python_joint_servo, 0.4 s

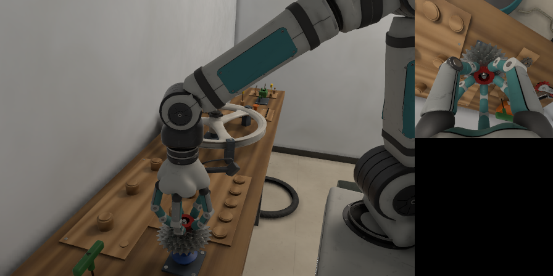R joints -23 4 122 0 54 -44, 438 164 119, 0 0 -100, 39 92 0, 38, tips 0 -27 145, 25 -9 145, 17 21 145, -16 22 145, -25 -8 146. Torso joints 565. Camera 200 604 553, 35 -83 -44, -91 -40 2
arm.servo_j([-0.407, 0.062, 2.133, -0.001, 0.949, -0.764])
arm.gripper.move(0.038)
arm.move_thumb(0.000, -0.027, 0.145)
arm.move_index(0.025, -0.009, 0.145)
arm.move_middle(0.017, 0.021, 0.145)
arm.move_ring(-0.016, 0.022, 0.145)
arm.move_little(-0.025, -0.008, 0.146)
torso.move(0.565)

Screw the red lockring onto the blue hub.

arm.servo_j([-0.405, 0.058, 2.137, 0.002, 0.943, 0.082])
arm.gripper.move(0.023)
arm.move_thumb(0.000, -0.023, 0.144)
arm.move_index(0.021, -0.007, 0.143)
arm.move_middle(0.012, 0.017, 0.143)
arm.move_ring(-0.012, 0.016, 0.143)
arm.move_little(-0.019, -0.008, 0.144)
